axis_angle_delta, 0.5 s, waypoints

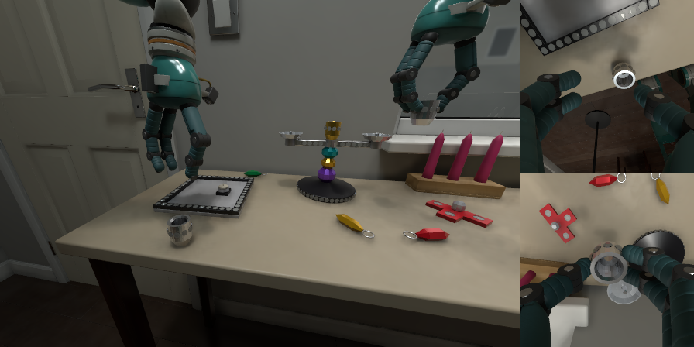R 559 -203 209, -1 0 -100, -11 99 0, 24, tips 0 -21 145, 12 21 147, -12 19 146. L 436 193 116, -12 5 -99, -40 -92 0, 50, tips 0 34 145, 12 -33 147, -12 -33 146. Base. Head 10 20. Camera 189 16 202, 93 16 -34, 17 -98 0

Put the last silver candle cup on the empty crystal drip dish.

right position: 5.4 2.6 1.0; rotation: 0.01 -0.01 1.00 34.8; gripper: 0.9; thumb: 0.0 1.0 -0.3; index: 0.0 -1.0 -0.3; middle: 0.0 -0.9 -0.3
left position: -2.7 -1.7 -2.6; rotation: 0.13 0.28 0.95 8.5; gripper: 5.0; thumb: 0.0 0.0 0.0; index: 0.0 0.0 0.0; middle: 0.0 0.0 0.0
base: 0.0 0.0 0.0
